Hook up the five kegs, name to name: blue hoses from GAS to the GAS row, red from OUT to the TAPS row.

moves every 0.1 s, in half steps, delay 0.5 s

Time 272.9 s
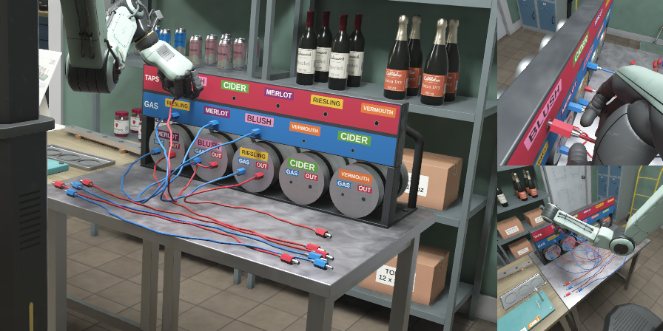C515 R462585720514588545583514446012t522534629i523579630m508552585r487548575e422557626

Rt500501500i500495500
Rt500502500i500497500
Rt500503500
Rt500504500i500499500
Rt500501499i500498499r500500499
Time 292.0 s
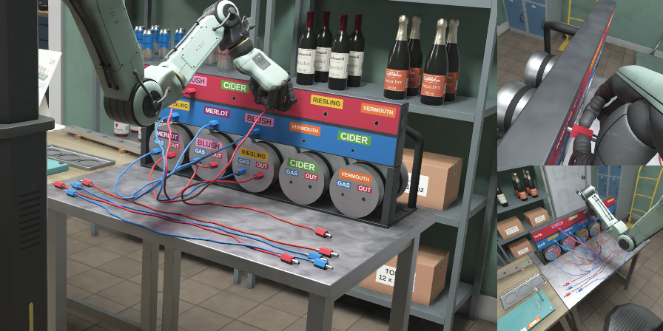C515 R521584689511591541583514446000t520546628i524575631m508554576r487552567e446571616

R484506473506500496500t500497500i500503500
R486506473506500496500t500492500i499506500m500499504r500499503
R491504485t501490500i499504500m500499507r500499506
Rt501493500i499501500m500500507r500499506
Ri500498500m500500507r500499507
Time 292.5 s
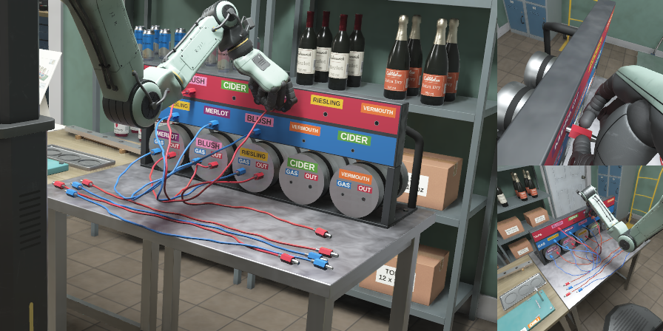C515 R520584688513590542583514445001t521545628i524576631m508554576r487552567e445572615

R500500500t501501501m500499507r500498507
Rt501504501i501495500
R500498498i501495500m500500503
Rt500503500i501495500
Ri500495500
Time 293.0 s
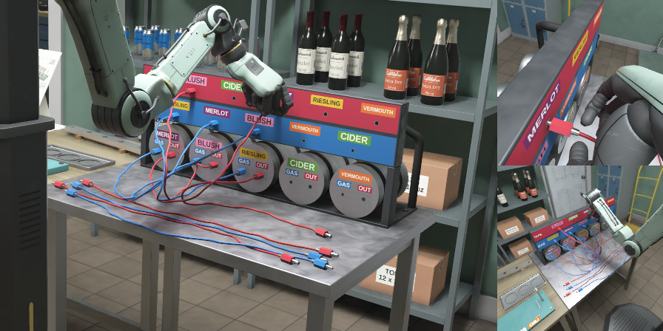C515 R518585683514588545583514446013t521535628i523581631m508553582r487550573e441575609

Ri500495500
Rt500501500i500495500
Rt500502500
Rt500504500
Rt500505500
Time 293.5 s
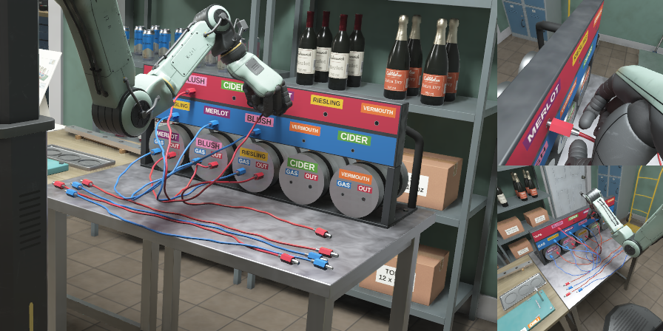C515 R518585683514588545583514446006t522538629i524575631m508552589r487548580e441575609

Rt500501498i500497498m500500499
Rt500503497i501494497m500500496r500500497
R500500502t500501500i500499500m500500501r500500501
R504498506m500500502r500500501
R507496513i500503501
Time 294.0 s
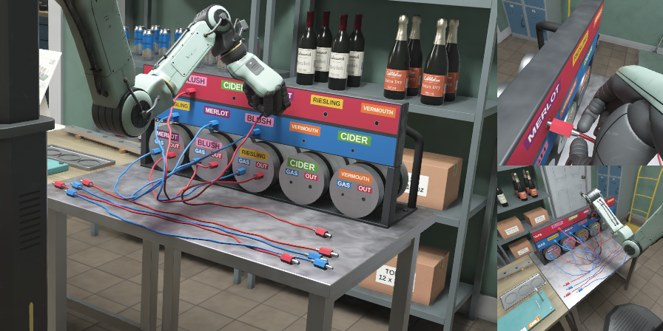C515 R518585683514588545583514446001t522541629i524569631m508553590r487548580e441575609

R509498515
R511496519
R514494525i500500501
R516494531i500499501
R519494538
